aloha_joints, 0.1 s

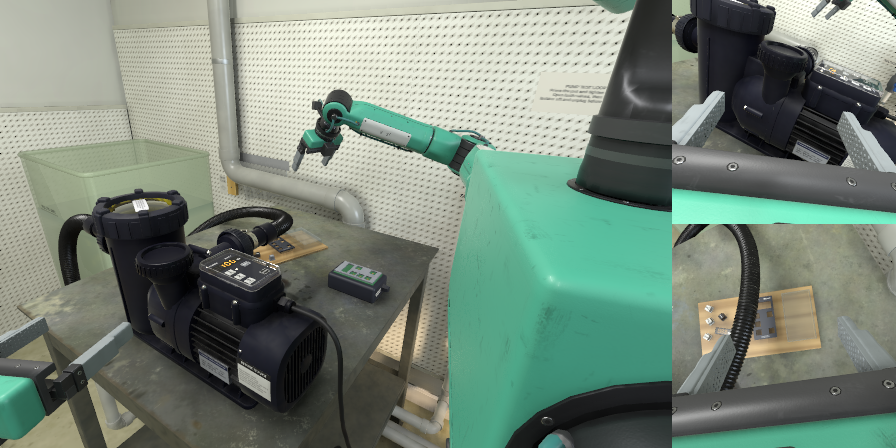R joints 85 88 -68 103 -113 83 45, 549 -652 307, 47 -34 -82, -55 -83 3, 100. L joints 27 19 -13 107 -84 69 -41, 579 65 241, 14 -99 -7, -98 -15 10, 110. Torso joints 720. Base. Camera 197 288 534, 25 -89 -39, -96 -29 5
[0.479, 0.332, -0.221, 1.872, -1.462, 1.211, -0.719, 1.00, 1.476, 1.544, -1.188, 1.791, -1.978, 1.445, 0.791, 0.91, 0.720, 0.000, 0.000, 0.000]

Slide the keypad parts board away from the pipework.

[0.479, 0.332, -0.221, 1.872, -1.463, 1.211, -0.718, 1.00, 1.381, 1.575, -1.243, 1.820, -2.015, 1.314, 0.872, 0.91, 0.720, 0.000, 0.000, 0.000]
